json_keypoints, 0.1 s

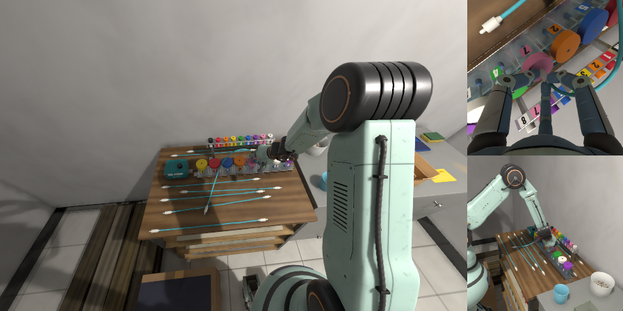R 551 47 921, 51 36 -78, 64 44 63, 11, tips 0 -18 148, 9 7 143, -9 7 143. Base. Head -6 50. Camera 45 202 1552, 64 -7 -76, -11 -99 0
{"arm": {"points": [489.1, 4.0, 1014.5, 540.8, 39.7, 911.0, 561.0, 53.6, 930.7], "thumb": [0.0, -18.4, 147.7], "index": [9.1, 6.9, 142.7], "middle": [-9.1, 7.0, 142.6]}, "base": [0.0, 0.0, 0.000], "head": [-0.105, 0.872]}

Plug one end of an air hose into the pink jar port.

{"arm": {"points": [488.5, 3.9, 1004.6, 542.4, 41.6, 903.8, 555.5, 50.5, 916.0], "thumb": [0.0, -10.4, 145.7], "index": [-9.1, -1.8, 131.6], "middle": [8.8, -1.7, 131.4]}, "base": [-0.2, 0.0, 0.000]}
